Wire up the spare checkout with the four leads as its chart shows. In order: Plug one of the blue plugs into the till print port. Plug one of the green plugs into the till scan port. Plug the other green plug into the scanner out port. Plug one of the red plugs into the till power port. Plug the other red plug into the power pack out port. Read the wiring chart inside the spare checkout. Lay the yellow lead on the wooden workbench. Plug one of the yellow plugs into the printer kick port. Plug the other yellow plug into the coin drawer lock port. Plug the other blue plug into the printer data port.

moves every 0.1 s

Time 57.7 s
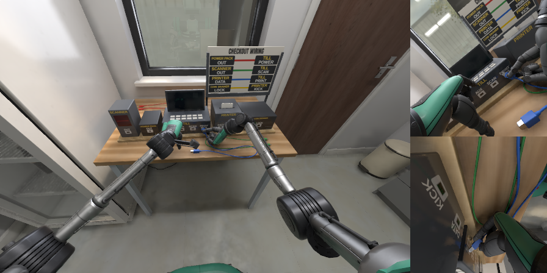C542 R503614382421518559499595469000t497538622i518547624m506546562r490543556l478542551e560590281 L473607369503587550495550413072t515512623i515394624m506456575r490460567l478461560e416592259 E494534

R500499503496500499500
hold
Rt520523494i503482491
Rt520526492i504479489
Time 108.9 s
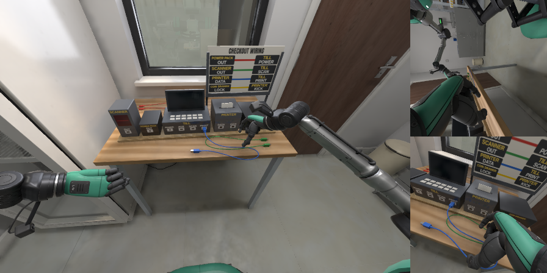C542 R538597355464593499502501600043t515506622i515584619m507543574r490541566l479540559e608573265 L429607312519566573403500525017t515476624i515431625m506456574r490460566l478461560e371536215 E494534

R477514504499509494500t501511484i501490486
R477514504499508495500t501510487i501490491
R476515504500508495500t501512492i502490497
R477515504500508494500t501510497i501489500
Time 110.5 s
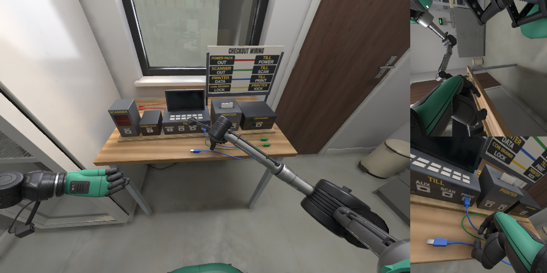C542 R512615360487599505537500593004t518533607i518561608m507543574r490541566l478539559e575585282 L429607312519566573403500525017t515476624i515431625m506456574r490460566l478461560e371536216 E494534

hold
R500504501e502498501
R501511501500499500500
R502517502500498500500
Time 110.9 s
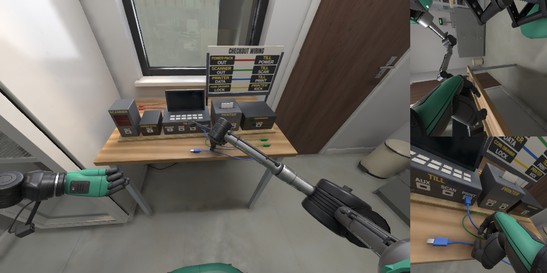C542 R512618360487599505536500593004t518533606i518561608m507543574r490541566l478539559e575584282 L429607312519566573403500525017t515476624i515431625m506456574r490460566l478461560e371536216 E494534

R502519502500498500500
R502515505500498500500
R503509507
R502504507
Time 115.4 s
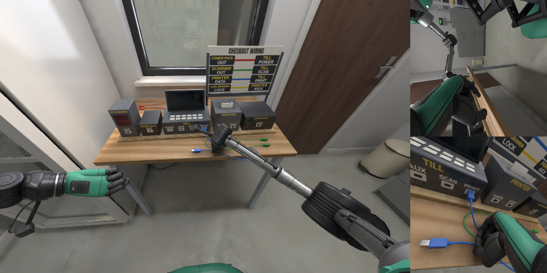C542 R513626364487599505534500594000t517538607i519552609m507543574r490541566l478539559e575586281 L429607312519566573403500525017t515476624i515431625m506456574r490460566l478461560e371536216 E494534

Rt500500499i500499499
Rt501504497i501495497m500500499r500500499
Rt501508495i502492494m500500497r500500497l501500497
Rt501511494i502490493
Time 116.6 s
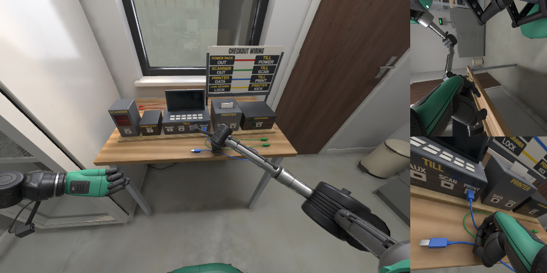C542 R513625364487599505534500594000t518539607i520551608m507544566r490540558l479540553e575586281 L429607312519566573403500525017t515476624i515431625m506456574r490460566l478461560e371536216 E494534

R498491496m500501498
R497486495m500501498r500501499l500501499
R496482495m500501499
R496481496r499501499l500501499
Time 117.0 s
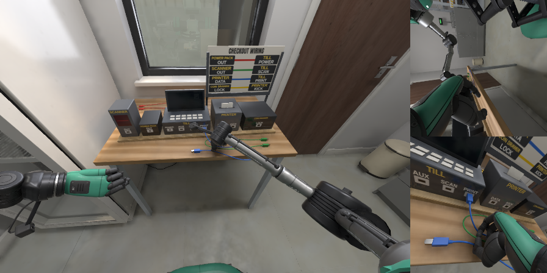C542 R512621362487599505534500594000t518539607i520551608m507545563r490542557l478541551e575585281 L429607312519566573403500525017t515476624i515431625m506456574r490460566l478461560e371536216 E494534

R495481497r499501499
R497487498
hold
Rr500501500
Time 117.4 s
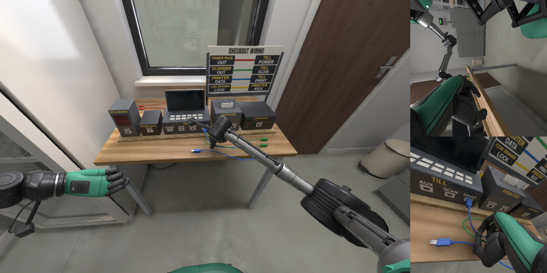C542 R511616361487599505534500594000t518539607i520551608m507545563r490542556l478542551e575584282 L429607312519566573403500525017t515476624i515431625m506456574r490460566l478461560e371536216 E494534

hold
hold
R499493499505500496500
R498485498510500492500
R498481497513500490500
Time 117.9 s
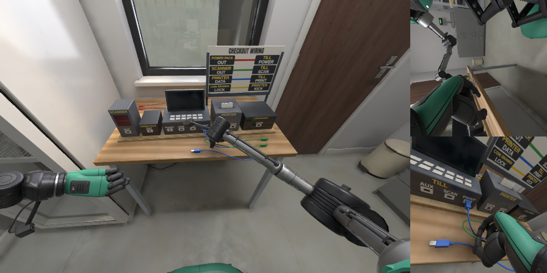C542 R511613361492599511533492594000t518539607i520551608m507545563r490543556l478542551e575584282 L429607312519566573403500525017t515476624i515431625m506456574r490460566l478461560e371536216 E494534

R498481497513500489500
R497482497513499489500
R495480497513499490500
R492478498514499491500e498494506
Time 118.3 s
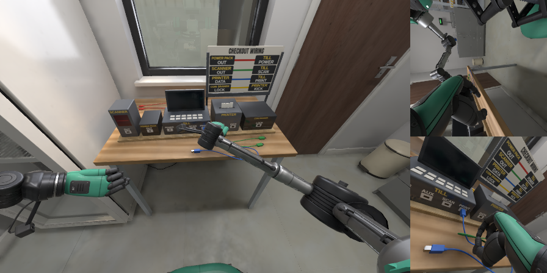C542 R510605360506596529530471591000t518539607i520551608m507545563r490543556l478542551e574583284 L429607312519566573403500525017t515476624i515431625m506456574r490460566l478461560e371536216 E494534

R489476498515499493500e496493507
R487475499516498494500
R484475499516498495500
R483474499516498495500
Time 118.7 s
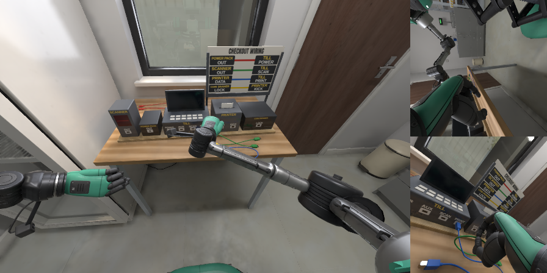C542 R506595361514586548524450583000t518539607i520551608m507545563r490543556l478542551e572581286 L429607312519566573403500525017t515476624i515431625m506456574r490460566l478461560e371536216 E494534

R483474499516498495500
R484474499516498496500
R483474499517498496500
R482473499517498496500e490492508
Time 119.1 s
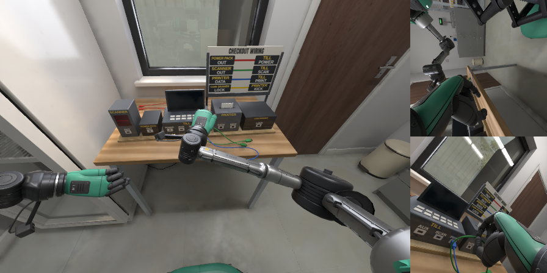C542 R499584361517573567519431570000t518539607i520551608m507545563r490543556l478542551e568579289 L429607312519566573403500525017t515476624i515431625m506456574r490460566l478461560e371536216 E494534

R481472499516497496500e490490509
R481471499515497496500e489490509
R480471499515497497500e487492508
R480472500515498497500e486492508
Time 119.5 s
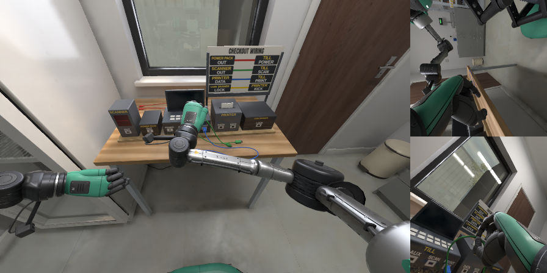C542 R491572362518556581512417554000t518539607i520551608m507545563r490543556l478542551e563575292 L429607312519566573403500525017t515476624i515431625m506456574r490460566l478461560e371536216 E494534

R480471499515498497500e486491507
R480471499515498497500e486490507
R480471499514497498500e487489506
R481473500514497498500e487490506
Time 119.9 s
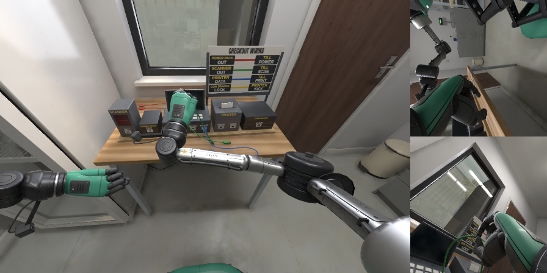C542 R483560362517537591507407537000t518539607i520552609m507545563r490543556l478542551e558571295 L429607312519566573403500525017t515476624i515431625m506456574r490460566l478461560e371536216 E494534

R483475500512498498500e489490505
R489485499508499498500
hold
hold
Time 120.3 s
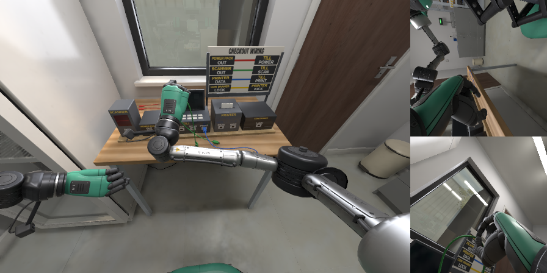C542 R478553362517526595504403526000t518539607i520552609m507545563r490543556l478542551e554569296 L429607312519566573403500525017t515476624i515431625m506456574r490460566l478461560e371536216 E494534

hold
R500499500
hold
hold
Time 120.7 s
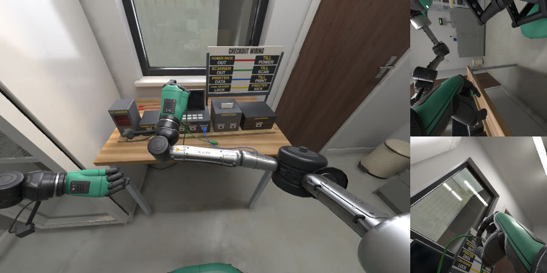C542 R478553362517526595504403526000t518539607i520552609m507545563r490543556l478542551e554569297 L429607312519566573403500525017t515476624i515431625m506456574r490460566l478461560e371536216 E494534

hold
hold
hold
hold
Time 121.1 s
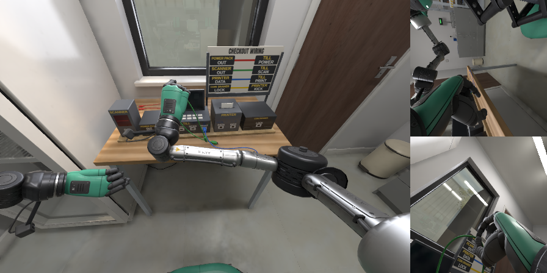C542 R478553362517526595504403526000t518539607i520552609m507545563r490543556l478542551e554569297 L429607312519566573403500525017t515476624i515431625m506456574r490460566l478461560e371536216 E494534

hold
hold
hold
hold
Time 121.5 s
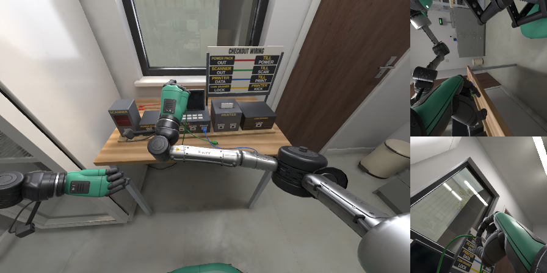C542 R478553362517526595504403526000t518539607i520552609m507545563r490543556l478542551e554569297 L429607312519566573403500525017t515476624i515431625m506456574r490460566l478461560e371536216 E494534

hold
hold
hold
hold
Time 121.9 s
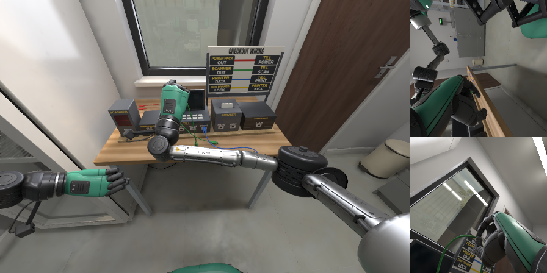C542 R478553362517526595504403526000t518539607i520552609m507545563r490543556l478542551e554569297 L429607312519566573403500525017t515476624i515431625m506456574r490460566l478461560e371536216 E494534

hold
hold
hold
hold
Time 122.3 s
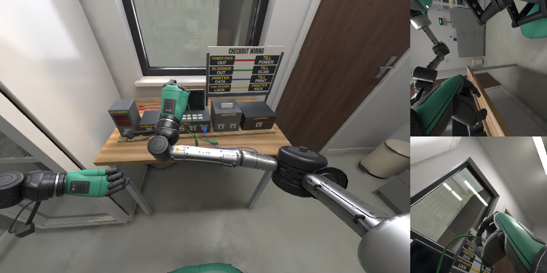C542 R478553362517526595504403526000t518539607i520552609m507545563r490543556l478542551e554569297 L429607312519566573403500525017t515476624i515431625m506456574r490460566l478461560e371536216 E494534

hold
hold
hold
hold
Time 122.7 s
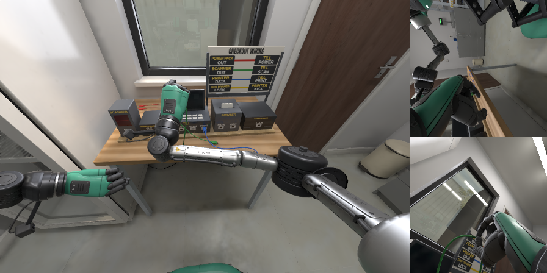C542 R478553362517526595504403526000t518539607i520552609m507545563r490543556l478542551e554569297 L429607312519566573403500525017t515476624i515431625m506456574r490460566l478461560e371536216 E494534

hold
hold
hold
hold
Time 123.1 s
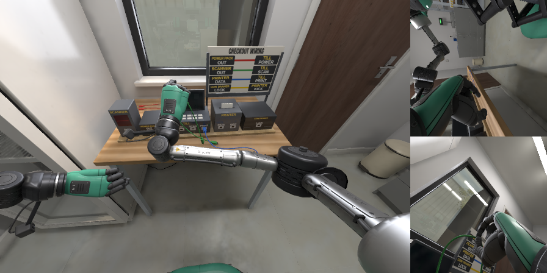C542 R478553362517526595504403526000t518539607i520552609m507545563r490543556l478542551e554569297 L429607312519566573403500525017t515476624i515431625m506456574r490460566l478461560e371536216 E494534

hold
hold
hold
hold
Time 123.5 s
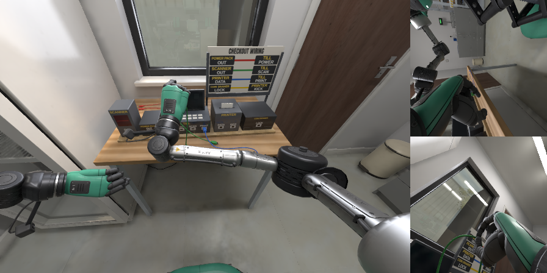C542 R478553362517526595504403526000t518539607i520552609m507545563r490543556l478542551e554569297 L429607312519566573403500525017t515476624i515431625m506456574r490460566l478461560e371536216 E494534

hold
hold
hold
hold
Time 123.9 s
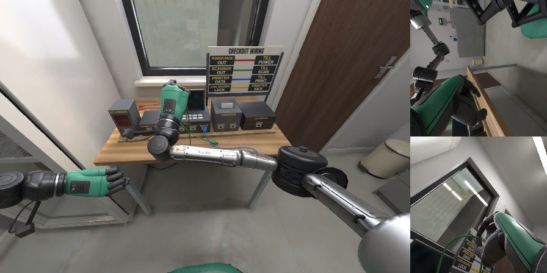C542 R478553362517526595504403526000t518539607i520552609m507545563r490543556l478542551e554569297 L429607312519566573403500525017t515476624i515431625m506456574r490460566l478461560e371536216 E494534

hold
hold
hold
hold
